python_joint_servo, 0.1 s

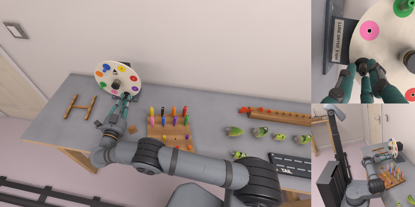R joints -12 -97 82 52 -126 106 140, 326 601 83, 92 39 0, -31 72 62, 25. Torso joints 723. Base. Camera 2 209 669, 51 33 -79, 55 -84 0
arm.servo_j([-0.212, -1.697, 1.440, 0.915, -2.198, 1.842, 2.442])
arm.gripper.move(0.025)
torso.move(0.723)
base.move(0.000, 0.000, 0.000)

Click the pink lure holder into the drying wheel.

arm.servo_j([-0.216, -1.695, 1.440, 0.913, -2.197, 1.846, 2.439])
arm.gripper.move(0.029)
